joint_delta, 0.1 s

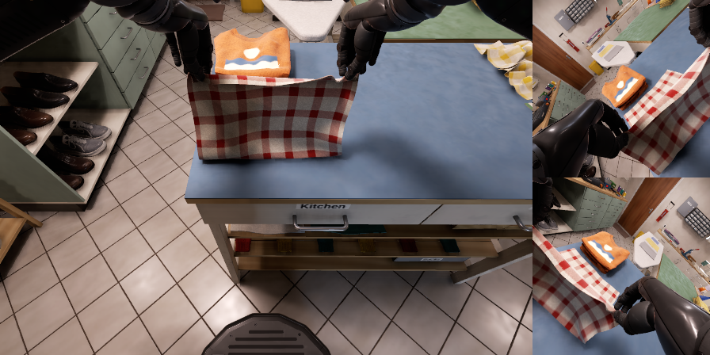R joints 107 44 -79 106 73 -81 50, 530 -148 1051, 3 0 -100, 98 21 3, 0, tips 16 43 122, 21 57 125, 4 55 124, -13 52 122, -28 54 109. L joints 104 39 -75 106 70 -85 54, 528 114 1051, 3 0 -100, -98 21 -3, 0, tips 16 -43 122, 21 -56 125, 4 -56 124, -12 -52 122, -27 -54 109. Torso joints 230. Base. Head 0 49. Camera 120 -1 1307, 58 0 -81, 0 -100 0

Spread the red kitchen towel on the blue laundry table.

R490482487453494522475500t501506498i500495498m500499499r500500500l500500500 L487485493455491519473500t500494498i499506498m500501499r500500500 B500500500 E500499
